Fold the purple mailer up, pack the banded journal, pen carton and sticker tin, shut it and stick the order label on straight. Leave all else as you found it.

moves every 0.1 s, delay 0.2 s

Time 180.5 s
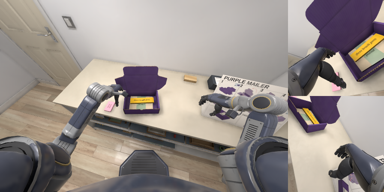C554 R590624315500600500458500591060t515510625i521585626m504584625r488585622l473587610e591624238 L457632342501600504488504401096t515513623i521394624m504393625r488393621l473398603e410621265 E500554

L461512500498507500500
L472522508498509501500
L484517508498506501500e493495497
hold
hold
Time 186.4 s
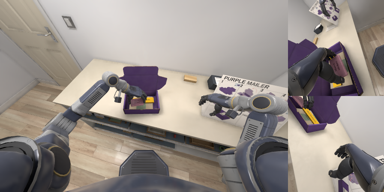C554 R590624315500600500458500591060t515510625i521585626m504584625r488585622l473587610e591624238 L491635334499600500401499489080t515500625i521405626m504405625r488405622l472407608e409607287 E500554

hold
Lt500479500
hold
hold
L499511502
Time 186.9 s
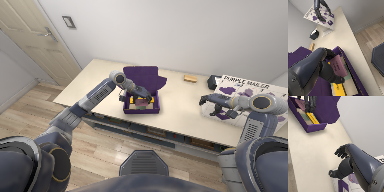C554 R590623315500600500458500591060t515510625i521585626m504584625r488585622l473587610e591624238 L497635334500600500400500499080t514500625i521405626m504405625r488405621l472407608e413606291 E500554

L499522503
L499527502t501480500e502508493
L499527501e501508493
L499526500e502508493
L499523499
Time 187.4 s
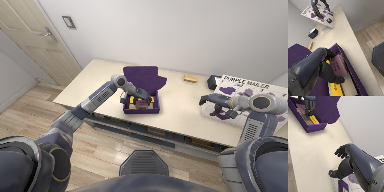C554 R590624315500600500458500591060t515510625i521585626m504584625r488585622l473587610e591624238 L497643335500600500400500498080t515500625i521405626m504405625r488405621l472407608e414609289 E500554

L500518499
L500513499t500485501i500508501m500505500r500503500
L500506498t500495500i500503500m500502500r500501500
Lt500501500i500499500m500499500r500499500l500499500
Lt500502500i500498500m500498500r500498500l500498499
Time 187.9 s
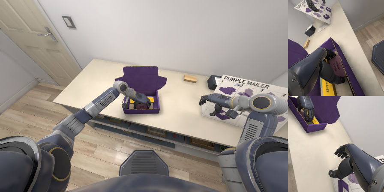C554 R590623315500600500458500591060t515510625i521585626m504584625r488585622l473587610e591624238 L497655335500600500400500498080t516500625i521405626m504405625r488405621l472407608e415613286 E500554

Lt500503500i500496500m500496500r500496500l500497499
Lt500503500i500496500m500495500r500495500l500495498
Lt500506500m500494500r500493500l500493497
Li500497500l500493496
Li500497500
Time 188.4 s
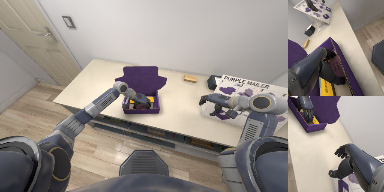C554 R590623315500600500458500591060t515510625i521585626m504584625r488585622l473587610e591624238 L497655335500600500400500498090t515505624i521400626m504400625r488400621l472404606e415613286 E500554

Lt500501500
hold
hold
R484492511499503505500t500508500i500492500m500492500r500492500l500493500 L499489499
R468485524497506509500t500512500i500489500m500488500r500488500l500489500 L499478499r499500500
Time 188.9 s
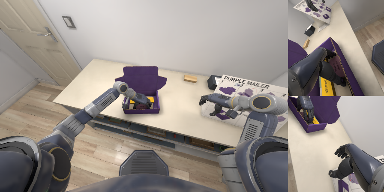C554 R590623315500600500458500591060t515510625i521585626m504584625r488585622l473587610e591624238 L497655335500600500400500498096t515509624i521399626m504397625r488396621l473401605e415613286 E500554

R463483529496508510500i500489500r500489500 L499468498
R463483529496508511500t500507499i500497499m500498499l500495499 L500461496500499500500t500495501i500501500m500504500r500505500l499505502
R463483528497508511500t500501500i500498500m500498500l500499500 L499460495500497500500t500487501i500509500m500512500r500513500l499512504e493486510
R463483527497508511500t500505499i500495499m500498500l500499500 L498463496500494499500l499512503e492487507
R464482527497508511500t501515496i500489498m500494499 L495470499501489499500t500491500i500506499m500512500r500512500l500513501
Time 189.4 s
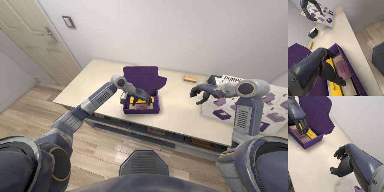C554 R573616328483598495469500595037t515522624i521574625m504574625r488573622l473575609e597620250 L497640334500600500400500497091t515507625i521401626m504399625r487399621l473405607e413609289 E500554

R466484525497507511500t500504500i500498500m500499500 L494477501501486499500t499493499i500507499m500512500r500512500l500508499
R478490515499504507500t500495501i500504501 L493481502501484498500t499492499i500509499m500512500r500512500l500503499
L494482502501483498500t500491500i500510500m500512500r500512500l499503500
R500499499501501500500 L494482502501482499500t500490500i500511500m500505500r500505500
Rm500501500 L494482502502482499500t500491500i500505500m500505500r500504500
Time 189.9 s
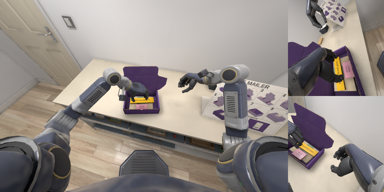C554 R557609340467594493480501598031t515525624i521571625m504571625r488573622l473575609e598615266 L494626335502600502404503473058t515491624i521415625m504419625r488419621l473420609e410606289 E500554

L494483503502483498500t500497500i500505500r500502500l500501500
L493483503501483498500t500501500i500501500m500501500e496496501
L493482503501482499500t500496499i500505499m500502499
L494482502501482499500t500498500i500502500m500501500
L494483502501483498500t501492499i500504500m500503500
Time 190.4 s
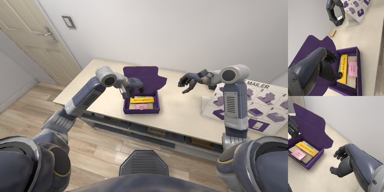C554 R557609341467594494481500598036t515521624i521573626m504572625r488573622l473575609e598615266 L491617337504600505418506443044t515483625i521424625m504425625r488425622l472423609e407605288 E500554

L494483502502483498500t500501500i500500501m500500501
L494482502502483499500t500501500m500499500
L494482503501483499500i500499500
L494482503501482499500
L494482502501482499500
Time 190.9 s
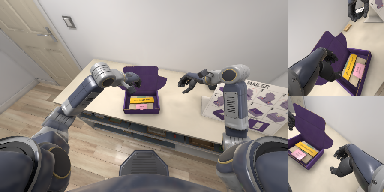C554 R557609341467594494481500598036t515521624i521573626m504572625r488573622l473575609e598615266 L488607339505599509442510419039t515480624i521426626m504426626r488425622l472423609e408603291 E500554

L495482503501483499500e505486515
L496481506502484498500e507484516
L499479512502485499500e511481519
L502476519502486500500
L505473527502488500500
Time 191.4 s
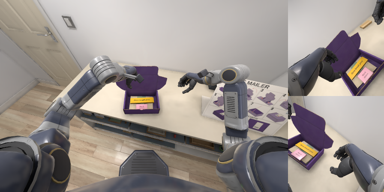C554 R557609341467594494481500598036t515521624i521573626m504572625r488573622l473575609e598615266 L485597342504599513471514405040t515480624i521426625m504425625r488425622l472423609e412596299 E500554

L507473533502490499500
L506480538502492500500
L504488538502495500500e511483511
L501494524501498500500
hold
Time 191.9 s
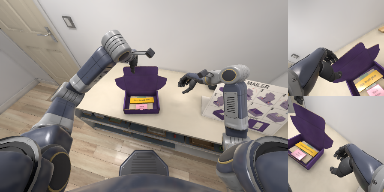C554 R557609340467594494481500598036t515521624i521573626m504572625r488573622l473575609e598615266 L488585360501599517491517402040t515480624i521426625m504425625r488425622l472423609e421584309 E500554

L499500499
R499499498
hold
hold
L499511502t500498500i500502500m500501500r500503500l500502500
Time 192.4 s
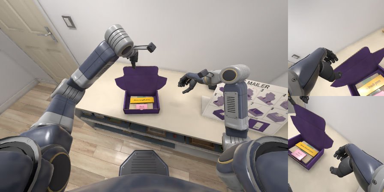C554 R557608340467594494481500598036t515521624i521573626m504572625r488573622l473575609e598615266 L488584364501599517491517402040t515480624i521426625m504425625r488425622l472423609e422581311 E500554

L499521505t501492499i500505499m500502499r500505500l500505500
L500525507t500496500i500505500m500505500
L500523507t500494499m500502499
L499514503t499500501m500502501
Lt500497500i500502500m500501500
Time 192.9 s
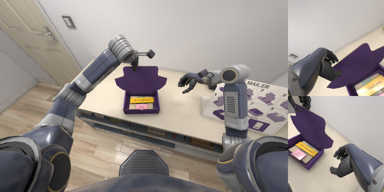C554 R557609340467594494481500598036t515521624i521573626m504572625r488573622l473575609e598615266 L489593367501599517491517402031t516475624i521430625m504428625r488430621l472428609e422586309 E500554

L500499499t501489498i500506499m500503500
L500499499t500497500i500504500m500505500r500504500l500504500
Lt500498500i500505500r500505500l500505500
Lt499501501i500503500m500504500r500505500l500505500
Lt499498501i500505500m500505500r500505500l500505500
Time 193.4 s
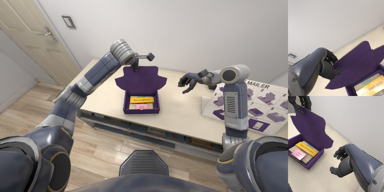C554 R557609340467594494481500598036t515521624i521573626m504572625r488573622l473575609e598615266 L488595368501599517491517402019t516468623i521435625m504432625r488432622l472430609e422588308 E500554

Li500504500m500505500r500505500l500505500
Lt500497500i500504500m500505500r500505500l500505500
Lt500495500i500505500m500505500r500505500l500505500
Lt500495500i500505500m500505500r500505500l500505500
Lt500495500i500505500m500505500r500505500l500505500
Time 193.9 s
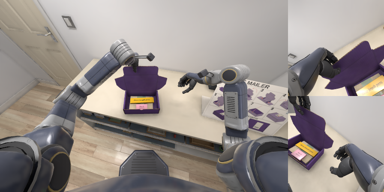C554 R557609340467594494481500598036t515521624i521573626m504572625r488573622l473575609e598615266 L488595368501599517491517402011t515467624i521441625m504439625r488440622l472438609e422588308 E500554

Lt500495500i500505500m500505500r500505500l500505500
Lt500495500i500504500m500505500r500505500l500506500
Lt500498500i500502500m500503500r500505500
Lt501491497i500506498m500501499r500505500l500505500
Lt502483493i499510496m500502498
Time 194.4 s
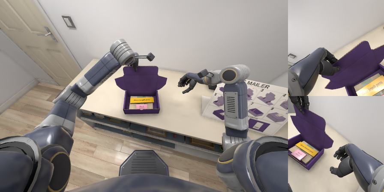C554 R557609340467594494481500598036t515521624i521573626m504572625r488573622l473575609e598615266 L488595368501599517491517402001t515462625i521446626m504447626r488447622l472446609e422588308 E500554

L499500498501500500500t503477490i499512494m500503497r501503498
L499501492507500499500r501504498l501502499
L499502485514500498500t502478491i499513495m501505499
L499503481517500498500r500503498e486518483
L499505482517499499500
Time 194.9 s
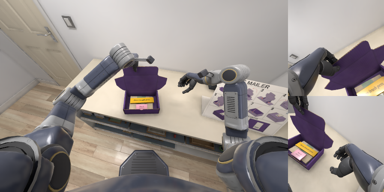C554 R557609340467594494481500598036t515521624i521573626m504572625r488573622l473575609e598615265 L488595366502597524491524403000t515460624i521447625m504447624r488449622l472449610e420589307 E500554

L499507484517499499500m500504498
L499509486517499498500
L499512487516500498500
L499514488516500498500e490523474
L499516489516499498500e491522472
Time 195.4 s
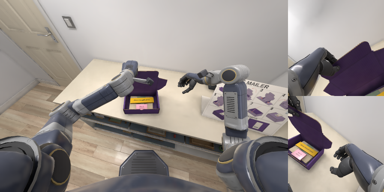C554 R557609341467594494481500598036t515521624i521573626m504572625r488573622l473575609e598615266 L488596359504584555492555417000t515460624i520447626m504448625r487449621l472448610e414601298 E500554

L499519491516499498500e492522470
L499521492516499498500r501503499e493520470
L499522493515499498500
L499521495515499498500
L499520495516500498500
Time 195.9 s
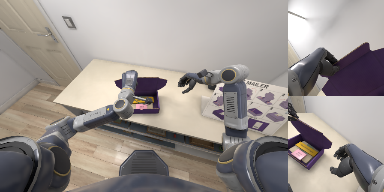C554 R557609341467594494481500598036t515521624i521573626m504572625r488573622l473575609e598615267 L489600354507562579494579439000t515459624i520446626m504447625r487448622l472449609e409611284 E500554

L499519495516500498500t503479491r501503499l499500500
L499519496514500499500t502484494i500510496m500504498r500502499l500500501
L498518497511500499500t501494498i500504499m500502499r500501500l500499500
L497517497508500499500t500501500i500499500m500500499r500499500
L495515496505500499500t500502500i500499500m500499500r500499500l500498499
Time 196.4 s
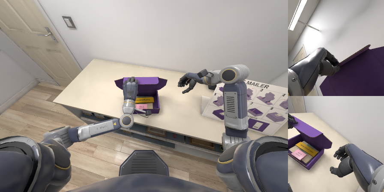C554 R557609341467594494481500598036t515521624i521573626m504572625r488573622l473575609e598615267 L489607351508535593496594465000t515460624i520446626m504445625r487447622l472450609e407615275 E500554

L494513496502500499500t499500500i500502499m500502499r500501499l500499500
L494511498t500500499i500501499m500502499r500501499l500498500
L496511499t500502499i499498499m500500498r500498499l500496500
L496512500499499500500t500509499i499490499m500493499r500491499l499488500
L496511501t500504499i500496498m501499498r501495499l500494500
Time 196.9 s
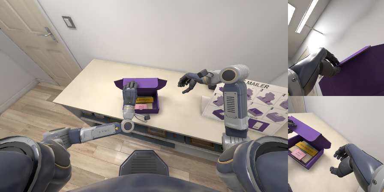C554 R557609341467594494481500598036t515521624i521573626m504572625r488573622l473575609e597615266 L488612349509527596497596473009t515464625i520441627m504440627r487443623l473448609e406615273 E500554

L497508501t500507500i501493497m501496498r501493499l498489501
Lt500503501r501495498l500492500
Lt500502501i501498499m500502498l500493500
Lt501501500l501496500
L498503500i501502500r500501501
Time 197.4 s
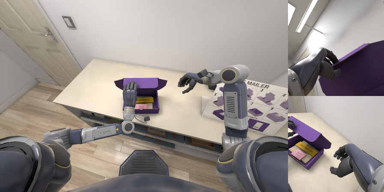C554 R557609341467594494481500598036t515521624i521573626m504572625r488573622l473575609e598615266 L487615348508527596498596473027t514472624i520431624m505429625r488432621l472434609e406616273 E500554

Li501502500m499506499
Li501503500m499508498r500502501
hold
Li500503500m500509498r500502500
Li500503501m500509498r500501500
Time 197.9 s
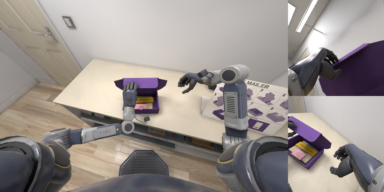C554 R557609341467594494481500598036t515521624i521573626m504572625r488573622l473575609e598615266 L487615348509527596498596473027t515472624i522432624m504429626r488432621l473431609e406616273 E500554

Li499503501m500510498
hold
Lm500509497
Lm500509497
R498499502500500501500 L499501499
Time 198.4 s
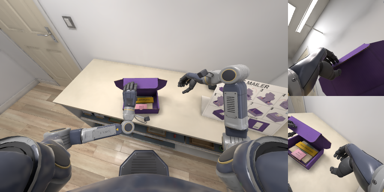C554 R557609341467594494481500598036t515521624i521573626m504572625r488573622l473575609e598615266 L487615348508527596498596473024t515472624i521435626m504432626r488433621l473431609e406616273 E500554

R492496518499501505500e502493512 L499492496
R486493534498502509500e501488523 L498483491498500500500i500499500
R484493541498503511500e497487528 L496481486495500500500
R483492542499504511500 L493482482491500501500
R482492541499504511500 L490483479487500501500m500502500
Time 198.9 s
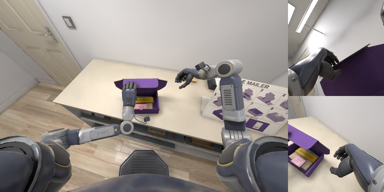C554 R553607351458590492482500598036t515521624i521573626m504572625r488573622l473575609e598612271 L487610345509529595497596471021t515472624i521435626m504438624r488433621l473431609e405615272 E500554

R484492538499503511500 L489486478485500501500m501500500
R490495523499502507500 L493492485490500500500m501498501e497504483
L498497494m500495501e504513476
R500499500 L500499498m500495502e508515474
R501499499501501500500 Le509514475
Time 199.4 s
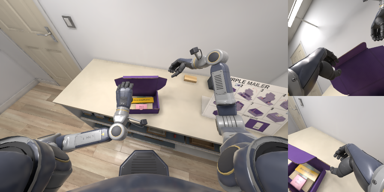C554 R545604369443582492487501599036t515521624i521573626m504572625r488573622l473575609e594606284 L483604336508548587496588452021t515472624i521434626m505439624r488433621l473431609e400614266 E500554

L497499498498500500500t500505501i500495500m500493501r500495500l500496500e508511477
R499500499 L488495496492500499500t500506500i500494500m500493500r500494500l500494500e498502483
L480491493486501497500e488493489
L473490495484502495500e480486490
L469491498484503494500
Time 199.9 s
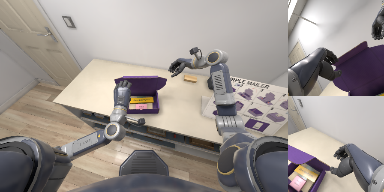C554 R545604369443582493488500599036t515521624i521573626m504572625r488573622l473575609e594607284 L480603335509555583497584445032t515477624i521429626m504429626r488429621l473427609e403620253 E500554

L467491501484503493500
L467492502483502493500
L469493503483503493500
L471494505484503492500
L473496509484503492500
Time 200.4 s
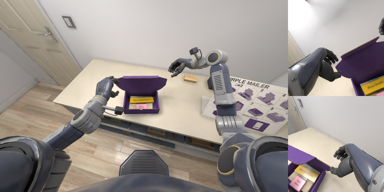C554 R545603369443582493488500599036t515521624i521573626m504572625r488573622l473575609e594607284 L463599335520576562502563422035t515478624i521428626m504428625r488427621l473425609e389607248 E500554

L477498513484504492500
L481500518484504492500
L485501522484505492500e487451514
L489503527485506491500e492457520
L491505531486505491500
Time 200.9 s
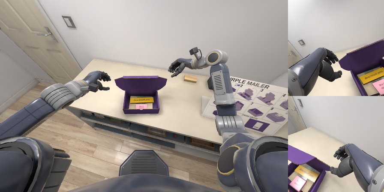C554 R545603369443582493488500599036t515521624i521573626m504572625r488573622l473575609e594607284 L451599342535587534503536407035t515478624i521428626m504428625r488427621l473425609e376581247 E500554

L494507535486505491500
L496508537486506491500
L497508538486507490500
L497507534487506491500
L499504518493503495500
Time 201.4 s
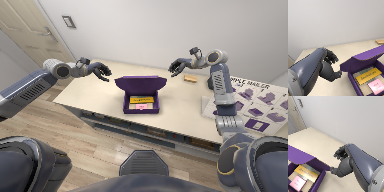C554 R545603369443582493488500599036t515521624i521573626m504572625r488573622l473575609e594606284 L447602360552585505495509400035t515478624i521428626m504428625r488427621l473425609e376567263 E500554

L500501504
hold
hold
L500500499500500500500
hold
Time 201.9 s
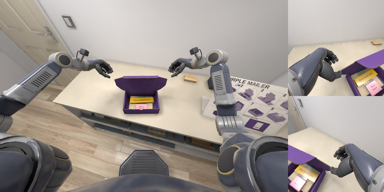C554 R545603369443582493488500599036t515521624i521573626m504572625r488573622l473575609e594607284 L447603367557582495491500400035t515478624i521428626m504428625r488427621l473425609e380571273 E500554

R500500500
R501500500
hold
hold
hold
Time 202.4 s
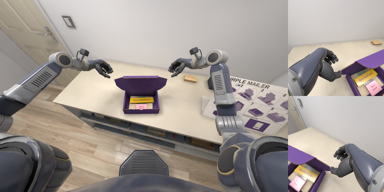C554 R545604369443582493488500599036t515521624i521573626m504572625r488573622l473575609e594607284 L447603367557582495491500400035t515478624i521428626m504428625r488427621l473425609e380572273 E500554

R493508497i500499500m500499500 L506508498l500501500e501500502
R487517496t500501500m500501500r500499500l500499500 L512517498t500499500i500501500m500501500r500501500e503504505
R485520495t500505499i500497499m500499500 L514519498500501500500e504509505
R486519496500501500500t500503500i500497500m500497500r500497500l500498500 L513518498t500498501i500502500m500503500r500503500l500502500e504509505
R487517496t500508499i500496500m500498500l500498500 L512517498t500494499i500504499m500502499l500502500e504507505
R488516496t500501500i500498500m500498500r500497500l500497500 L511516497t500498500i500504500m500503500l500503500e503507503
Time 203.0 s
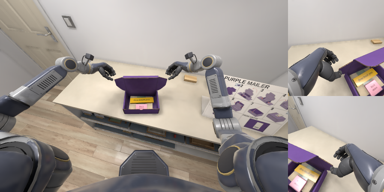C554 R541610368443582493488500599034t515522624i521571625m504573625r488572622l473574609e592610282 L451609367557582495491500400034t515478624i521429626m504428625r488428621l473426609e381573274 E500554

R490514497t500504500i500498500m500499500r500497500l500497500 L510514497t500495499i500504500m500502500r500502500l500503500e504506505
R491512498t501513497i500493498m500495499r500498500 L510513498t501487497i500507498m500504499
R494507499t500501500i500499500m500499500 L506508499t500498500i500502500m500501500
Rt501508498i500494499m500497500 Lt499503501i500498500
Rt499492502i500503501m500500501
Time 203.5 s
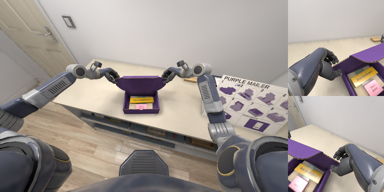C554 R534618367443582493489500599022t515530624i521566625m504569625r488568622l473570609e588615279 L457618366557582494491500400022t516471623i521435625m504432625r488431621l473430609e382577276 E500554

Rt499499502i500499501m500497501r500496500l500496500 Lt500500501i500503500m500503500r500504500l500504500
Rt499499502i500498501m500495500r500495500l500495500 Lt500496500i500504500m500505500l500505500
Rt500503500m500495500r500495500l500495500 L501499499t500495500r500504500l500505500
Rt500506500i500494500m500494500r500495500l500494500 Lt500496500i500504500m500505500r500504500l500505500
Rt500505500i500494500m500495500r500495500l500494500 Lt500496500i500504500m500505500r500504500l500505500
